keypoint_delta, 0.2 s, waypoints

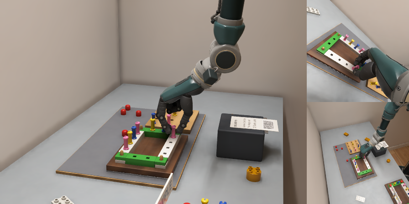R 51 376 892, -4 100 4, -97 -4 25, 11, tips 15 33 124, 24 59 125, 6 59 125, -10 42 57, -22 41 51. Base. Camera 443, 0 33 95, 100 0 0

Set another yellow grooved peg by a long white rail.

R500500500507500498493499502t500497500i500504500m500504500r500500505l501498506 B500500500
